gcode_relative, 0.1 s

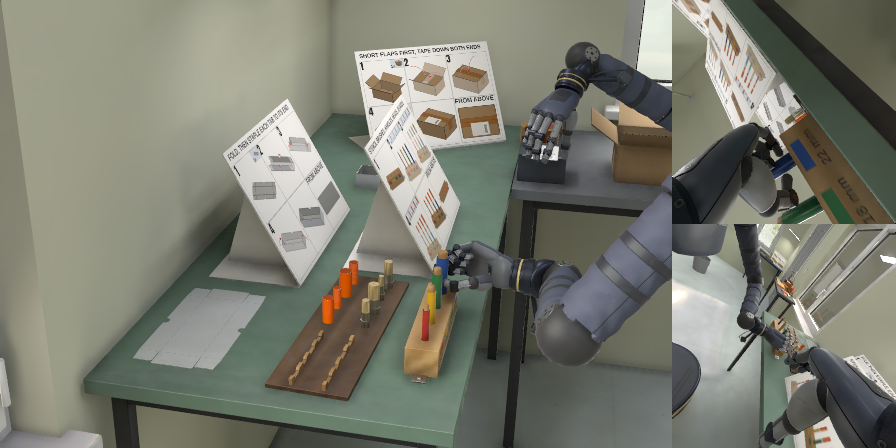R 370 -301 1023, 6 20 -98, 28 94 21, 96, tips 15 -12 123, 21 106 124, 4 106 125, -13 107 122, -28 104 102. L 521 45 880, 81 59 0, -59 81 0, 15, tips 17 -26 107, 17 -68 108, 6 -43 73, -10 -40 65, -22 -40 57. Base. Camera 175 1544 1618, 31 -87 -38, -94 -34 0

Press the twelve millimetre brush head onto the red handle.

T2 G91 G1 X0.1 Y-0.1 Z4.0 A0.0 B0.0 C0.0 S14.8
T2 M100 (little) -0.1 0.1 1.5
